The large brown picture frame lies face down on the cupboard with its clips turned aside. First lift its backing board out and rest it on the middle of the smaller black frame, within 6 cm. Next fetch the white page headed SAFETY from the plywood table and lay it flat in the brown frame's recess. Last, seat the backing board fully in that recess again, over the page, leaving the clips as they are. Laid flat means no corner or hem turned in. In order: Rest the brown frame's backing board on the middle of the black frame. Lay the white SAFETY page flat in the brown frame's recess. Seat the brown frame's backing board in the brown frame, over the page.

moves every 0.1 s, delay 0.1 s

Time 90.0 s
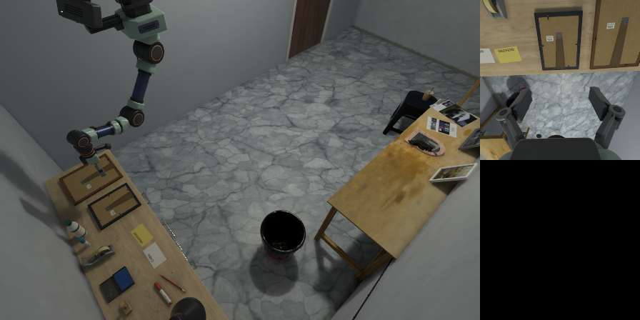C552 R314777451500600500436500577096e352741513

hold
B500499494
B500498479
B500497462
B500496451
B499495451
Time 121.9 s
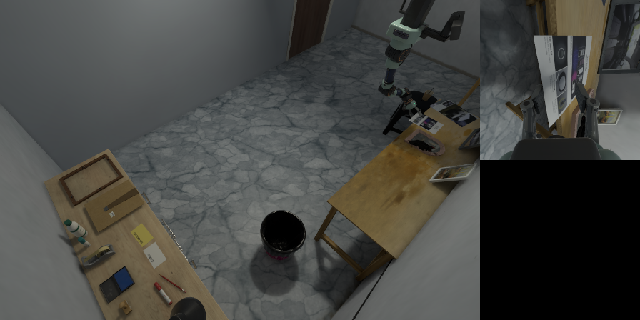C552 R884892676553557438537418456042e792825681

R500500500500500500465
hold
hold
hold
hold
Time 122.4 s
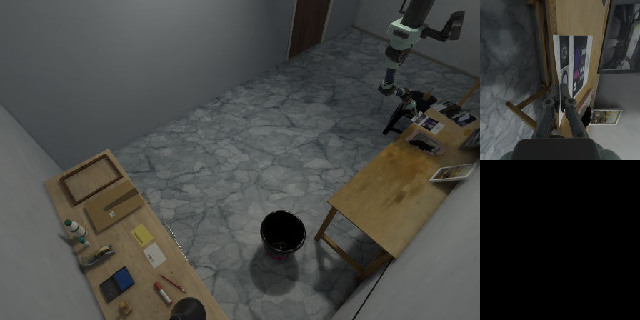C552 R884892676553557438537418456002e792825681

R500499500
R500491500
R500481500500499500500
R501469499500497501500
R503459497500495501500
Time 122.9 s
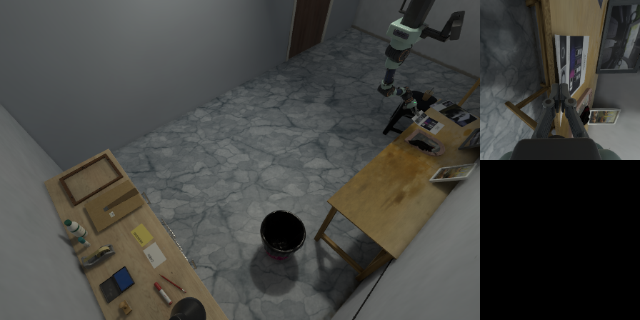C552 R884887676554558438538418456002e787826679

R505456497500493501500
R506458497499492501500
R509460498499490501500
R513459499500488501500
R517458500501486502500
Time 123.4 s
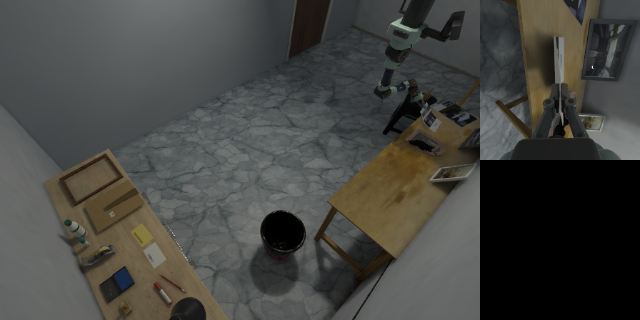C552 R887864675561560448546420462002e781828675

R521456501500484502500
R524455502500483502500
R525457502500483502500
R525459502501483502500
R524462502501483502500
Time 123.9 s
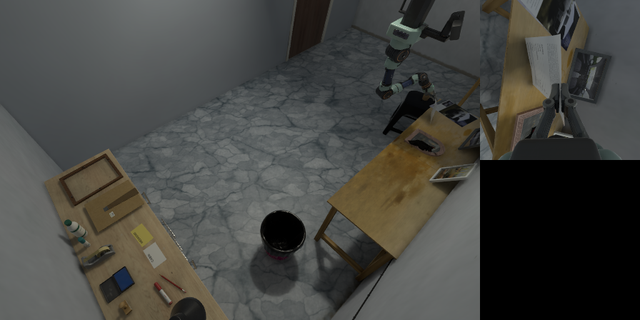C552 R899840675571563469559423477002e789826675

R522463502500483503500
R522462503500483503500
R523463503501483502500
R522464502501483502500
R522463502501483503500
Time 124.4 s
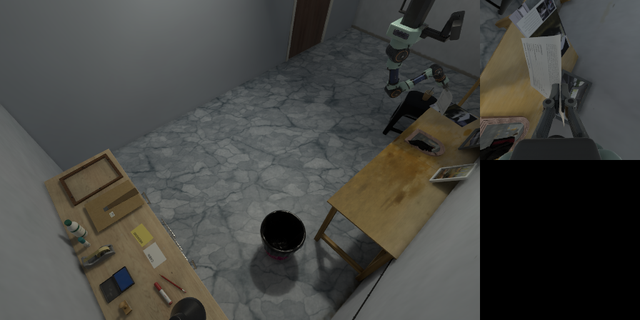C552 R911820677574567494567426497002e806820673

R522463502501483503500
R523462502501483503500
R520465502501484503500
R512478501500490501500
R504493500
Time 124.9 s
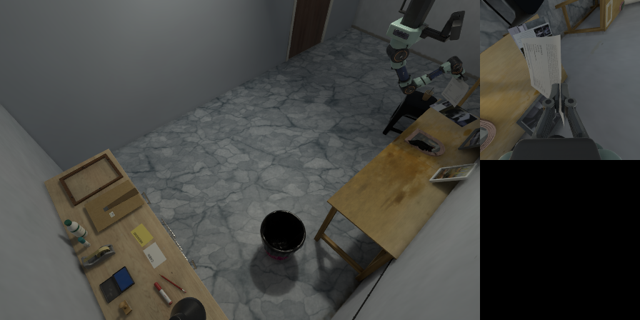C552 R923800678569571517569429517002e825808669

R499501501
hold
hold
hold
hold
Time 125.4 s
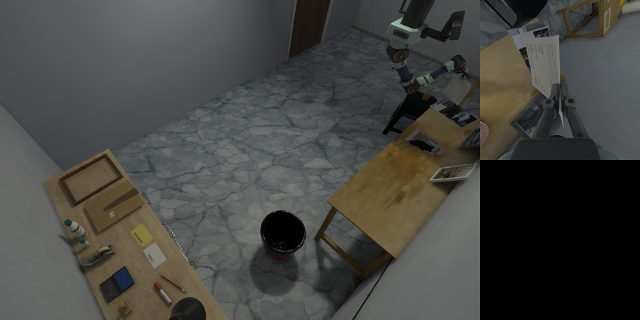C552 R923800678569571517568429517002e825808669

hold
hold
hold
hold
hold
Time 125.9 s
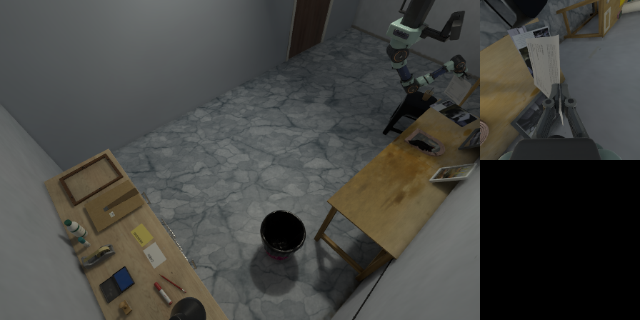C552 R923800678569571517568429517002e825809669

B500499499
B499495495
B498486488
B497476479
B496467470
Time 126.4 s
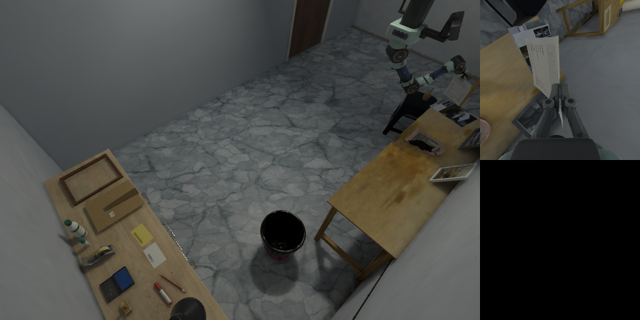C552 R920800673569571515569429516002e820808664

B495459461
B494451454
B492446450
B491440444
B490436440
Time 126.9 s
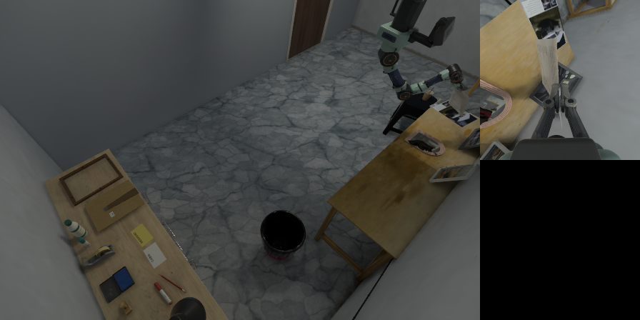C552 R896800635571571504570429504002e795808642

B489432437
B489433437
B489433437
B490436440
B491438442
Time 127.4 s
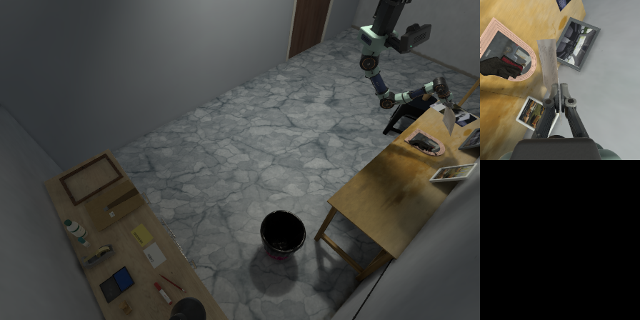C552 R851800589570571487569429488002e754808620

B492442446
B492448451
B493455457
B495462465
B497472474
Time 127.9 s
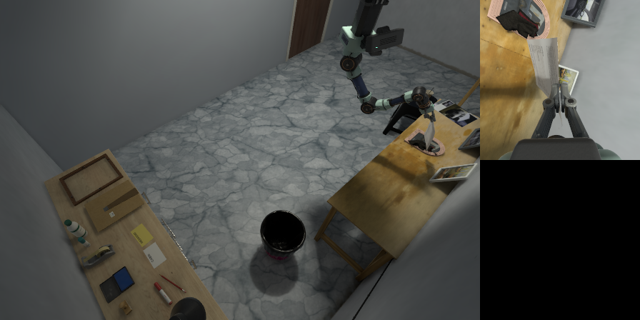C552 R806800560566571474566429474002e722809610

B498481482
B499491491
B501495495
B505492491
B510484482
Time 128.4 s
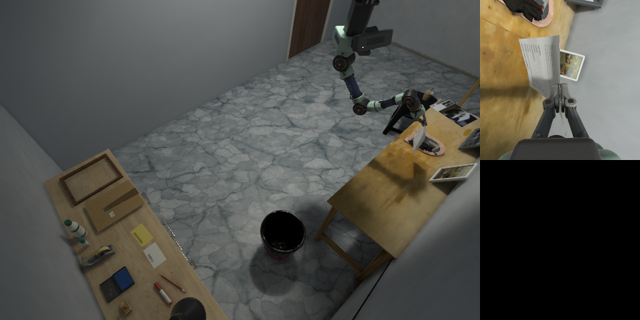C552 R797800555565570471564429472002e713809608

B516475473
B520467465
B524460457
B527453450
B530448445
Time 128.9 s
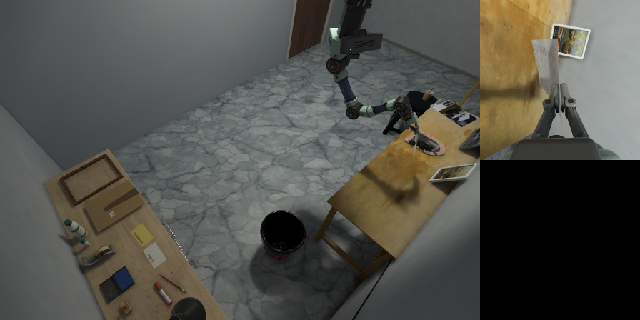C552 R768800530560571463560429464002e689808591

B531446442
B532443439
B533441437
B533441437
B533443438
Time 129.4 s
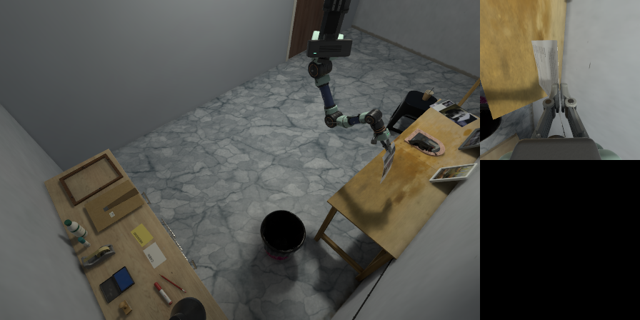C552 R707800494550571450551429451002e644808572

B532444440
B530447444
B527452448
B524458454
B521465461
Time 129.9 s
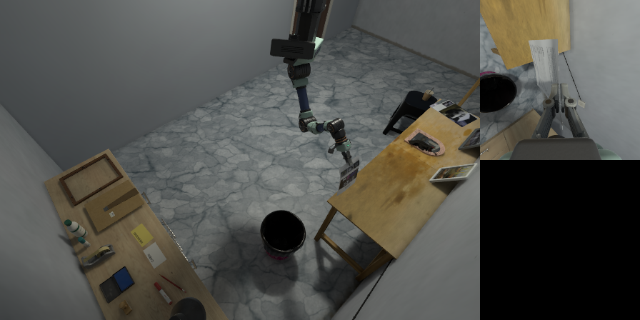C552 R645800475539571441539429441002e601808564

B517473471
B512480478
B507488487
B504496495
B506498494
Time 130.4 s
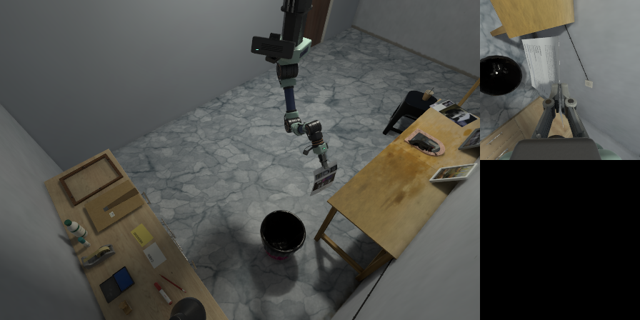C552 R618800471533571437534429438002e586809563

B514495486
B524491476
B533487468
B540484460
B547481453
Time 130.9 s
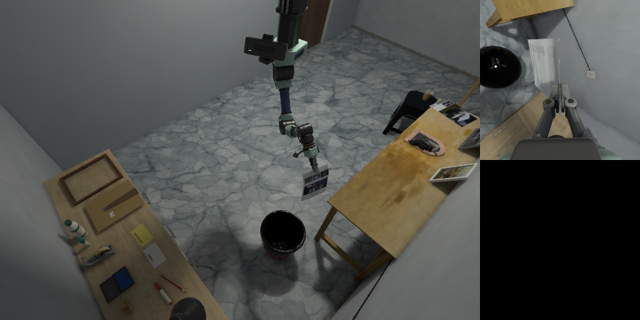C552 R596800461528571435528429435002e568809555

B552479448
B557476443
B560475439
B562473436
B562473437
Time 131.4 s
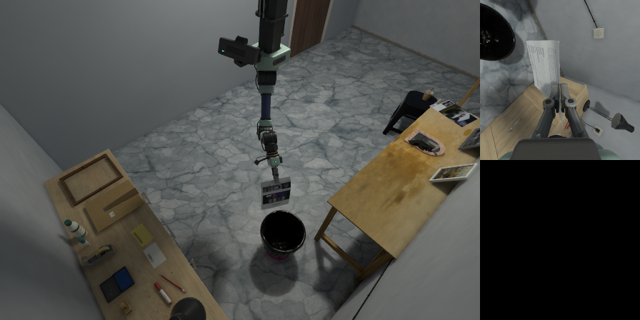C552 R533800444513571430514429431002e524808542

B563473436
B560474439
B557476442
B552478447
B548480451
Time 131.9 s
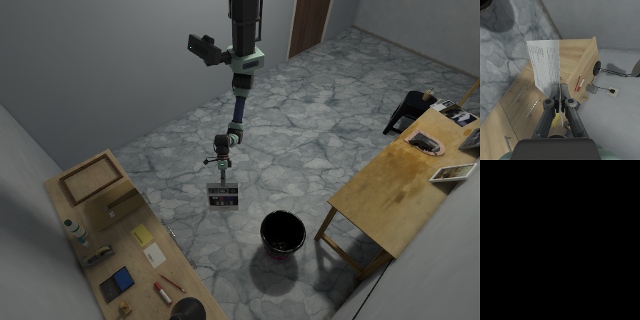C552 R463800443497571429498429429002e477808540

B540484459
B534487466
B525490475
B517494483
B508498492
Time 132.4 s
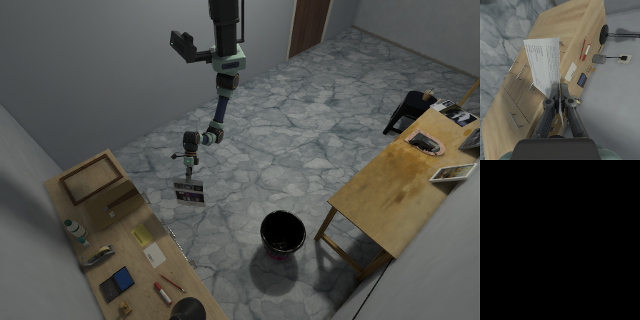C552 R421800450488571430488429430002e453808543

B505501495
B510504490
B520506481
B531509471
B539511463
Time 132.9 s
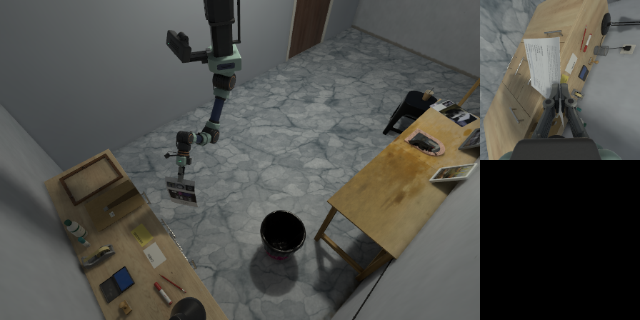C552 R406800449483571431484429431002e443809540

B546514455
B553515449
B558516444
B563517439
B565517438
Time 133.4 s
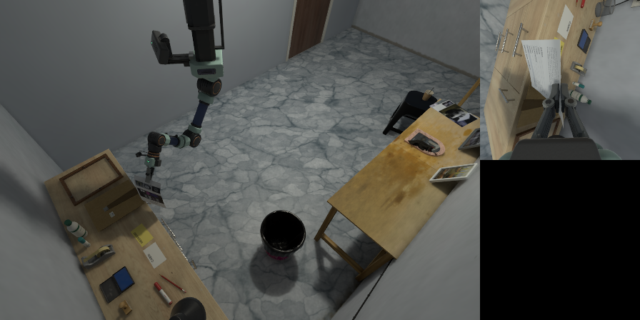C552 R358800450472571435472429435002e406809533

B566518436
B566518436
B564517438
B562516440
B558516443
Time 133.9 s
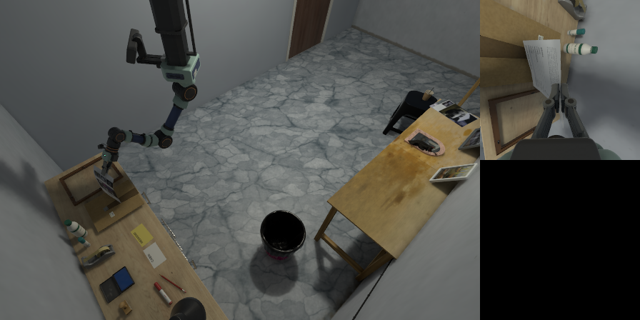C552 R294800466457571443458429443002e360809536

B551514450
B545513457
B537511464
B530509471
B520506480
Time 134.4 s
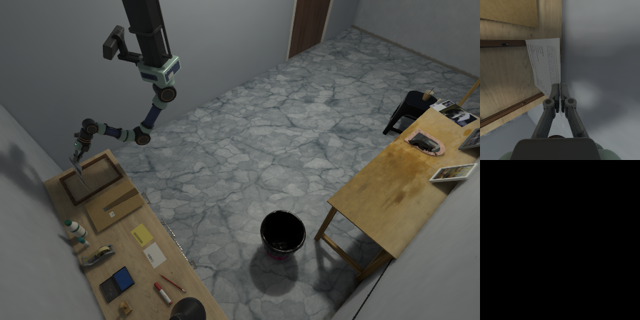C552 R251799487448570452449429451002e331808543

B511504489
hold
hold
hold
hold
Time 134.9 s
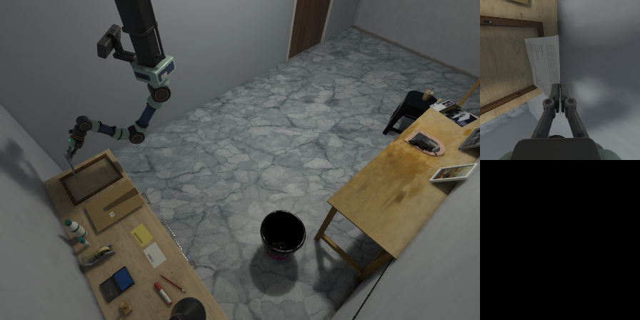C552 R245800491447571453447429453002e328809544

hold
hold
hold
hold
hold
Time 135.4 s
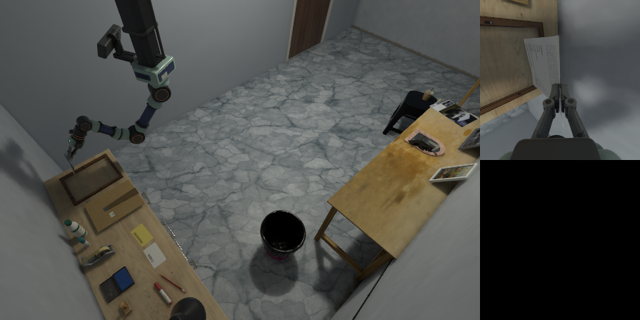C552 R245800491447571453447429453002e328809544

hold
R505519503
R511538506
R515543508
R514540508500499500500
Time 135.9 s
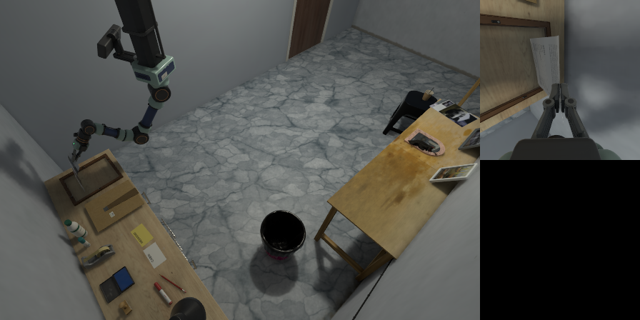C552 R249812493447571453447429453002e336815548

R514540511
R517540514
R518539516
R517536516
R517533515
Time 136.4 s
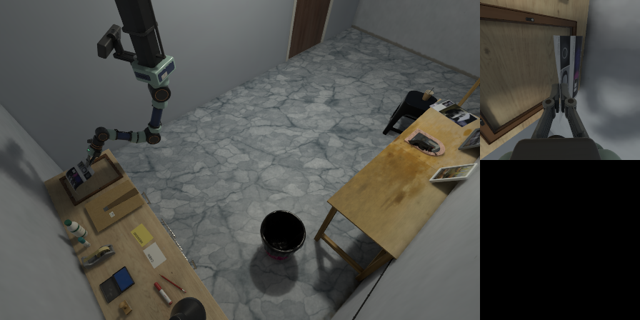C552 R258833500447571453448429452002e352824557

R517531514
R516528514
R514525514
R513522513
R513520512500500500510
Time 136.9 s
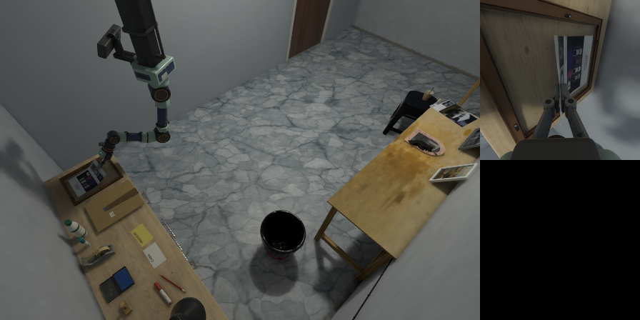C552 R266848508447571453448429452002e365827564

R508511507500500500508
R502502502500500500516
R500497500
R501497501
hold
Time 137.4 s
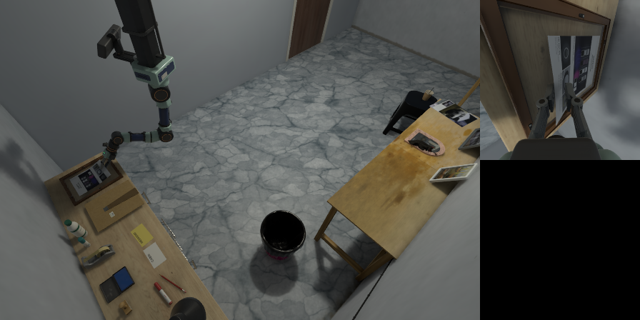C552 R268850510447571453448429452018e368828565

R500499500
hold
hold
R504499504
R510497509
R517496515
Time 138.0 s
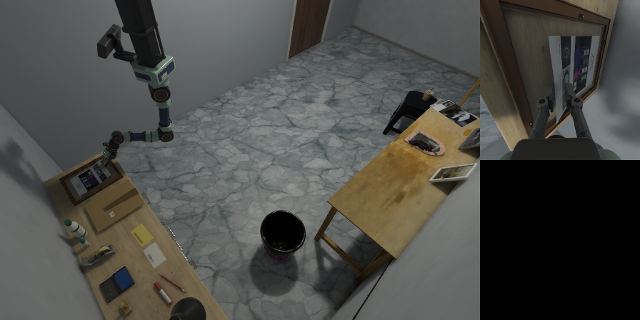C552 R270849511447571453448429452018e370828566

R520493517499501499500
R518482509497506496500
R515472498495511493503
R511473488494513492500
R509481481494514491504
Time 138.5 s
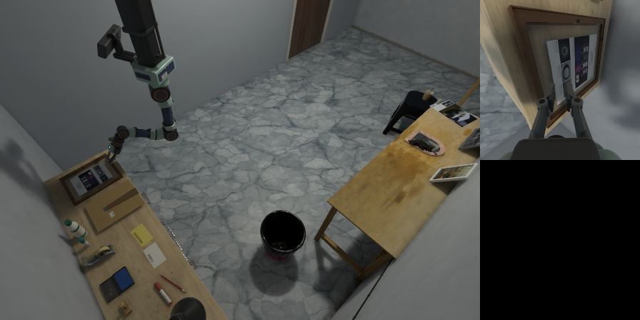C552 R279840515447572455439431462021e375829568

R507489475494514491500
R506494470493514491504
R506498469493514491500
R505498470493514491503
R505498469493514491500
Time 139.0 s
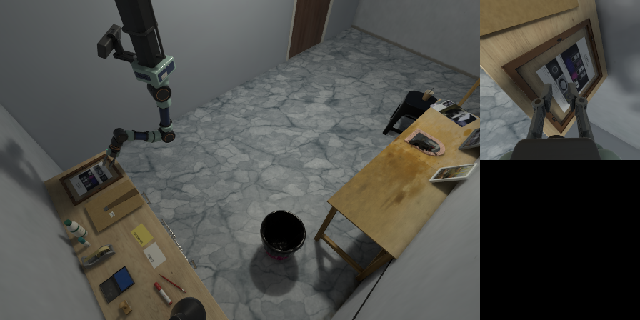C552 R283836500448575460421440490030e368828562

R506499469493513491504
R507500468493513492500
R508500469494514492503
R510501469494514491500
R510502470493514491500
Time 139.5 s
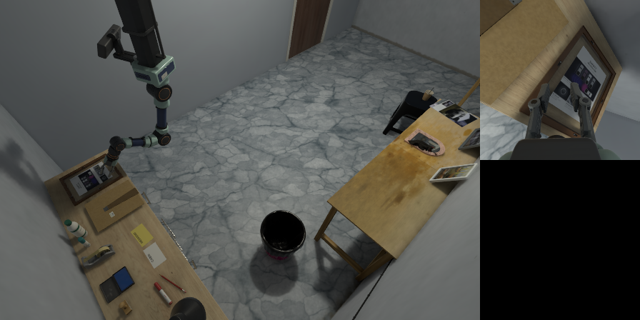C552 R287836483450579464414453519039e362825552

R511504471493514491500
R512505471493514491504
R514506471493514491500
R514507473493513491500
R516508472493513491500
